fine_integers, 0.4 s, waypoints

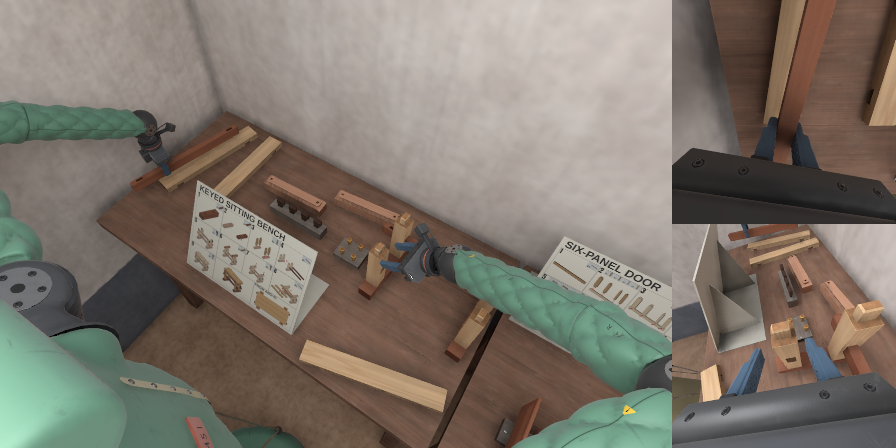R 714 61 228, -10 76 -64, 99 12 0, 58. L 487 885 82, -1 1 -100, -5 -100 -1, 20. Base. Camera 234 -222 1193, 38 40 -83, 71 -70 -1
71426,6125,22795,-15818,-17850,-7338,5776,48684,88516,8177,-31349,846,95,1979,0,0,0

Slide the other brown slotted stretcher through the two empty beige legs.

71410,6136,22810,-15820,-17852,-7341,5776,57506,77770,11808,-30422,7684,54,0,4,-1,1
